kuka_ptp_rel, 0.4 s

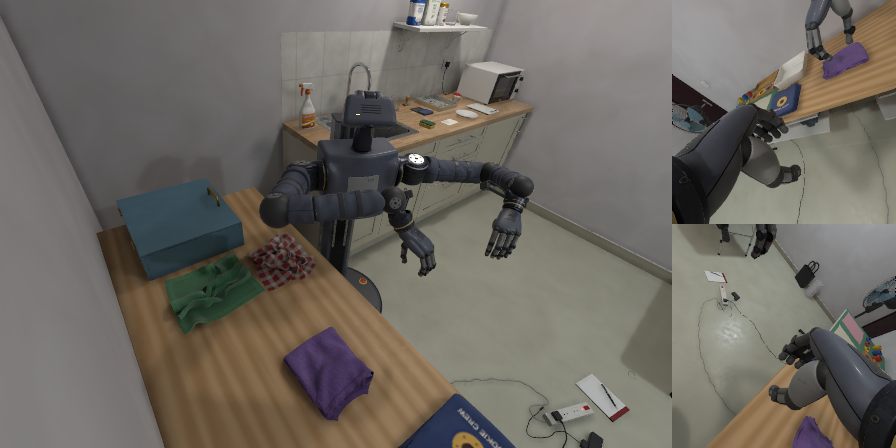R joints 104 26 -84 105 84 -68 38, 501 29 1032, 0 0 -100, 71 71 0, 41, tips 15 19 124, 21 75 125, 4 76 125, -12 75 122, -28 77 109. L joints 80 80 -60 110 109 -60 -16, 501 300 1043, 18 -18 -97, -68 68 -26, 52, tips 15 -13 124, 21 -80 125, 4 -80 125, -12 -81 122, -28 -83 109. Torso joints 599. Base. Camera 1062 -438 1690, -74 27 -62, 28 96 9

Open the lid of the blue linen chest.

R: PTP_REL {A1 0.00, A2 0.10, A3 0.03, A4 0.01, A5 0.04, A6 0.00, A7 -0.09}
R: GRIP(41.4)
L: PTP_REL {A1 -0.04, A2 0.00, A3 -0.03, A4 0.11, A5 -0.09, A6 0.09, A7 0.09}
L: GRIP(52.3)
SET_base({forward 3.0, left -0.4, turn_left -13.60})
